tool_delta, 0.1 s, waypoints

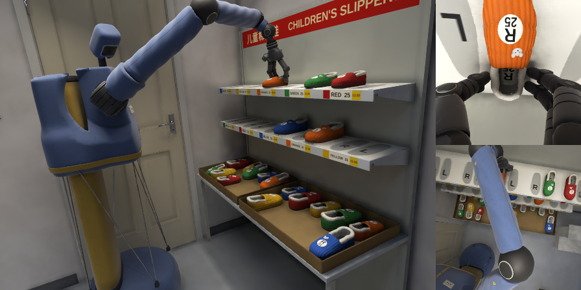R 355 60 1573, 24 96 11, -42 0 91, 66, tips 0 -45 176, 15 43 178, -15 43 178. Base. Camera 729, -2 26 97, 100 9 0

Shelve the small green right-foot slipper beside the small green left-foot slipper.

R500503469500500500502i500500500m500501500 B500500500
